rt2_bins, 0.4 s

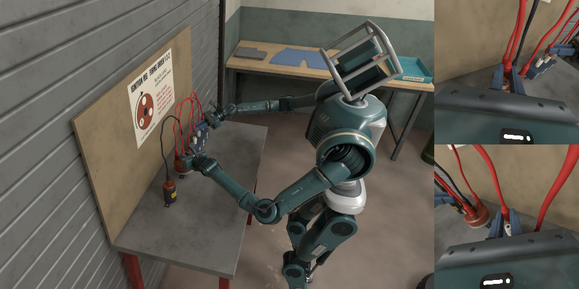R 690 -162 145, 73 61 -31, 64 -77 0, 14. L 673 62 148, 73 -61 -31, -64 -77 0, 14. Base. Camera 274 1080 1012, 19 -78 -60, -97 -25 2

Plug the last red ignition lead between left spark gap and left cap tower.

0 126 131 118 128 128 128 254 127 125 120 126 127 128 254 128 128 128
